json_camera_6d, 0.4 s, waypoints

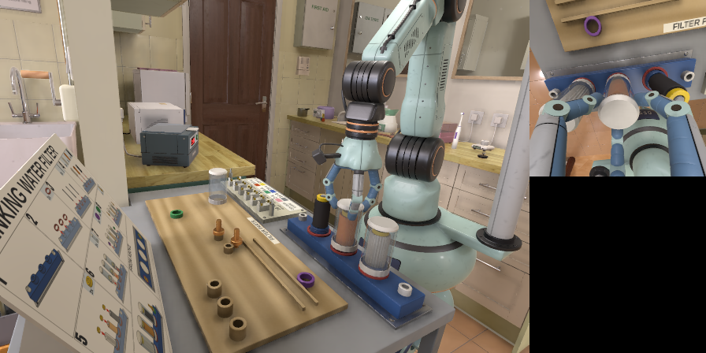R 180 64 625, -4 95 32, 17 -31 94, 48, tips 0 -31 146, 28 17 146, -27 15 146. Base. Camera 382, 6 -95 -31
{"arm": {"position": [0.180, 0.064, 0.625], "rotation": [-0.985, -0.089, 0.148, 0.168, -0.307, 0.937], "gripper": 0.048, "thumb": [0.000, -0.031, 0.146], "index": [0.028, 0.017, 0.146], "middle": [-0.027, 0.015, 0.146]}, "base": [0.000, 0.000, 0.000]}

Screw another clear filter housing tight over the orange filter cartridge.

{"arm": {"position": [0.179, 0.064, 0.624], "rotation": [-0.874, -0.182, 0.451, 0.485, -0.254, 0.837], "gripper": 0.055, "thumb": [0.000, -0.036, 0.146], "index": [0.032, 0.019, 0.146], "middle": [-0.032, 0.017, 0.146]}, "base": [0.000, 0.000, 0.000]}
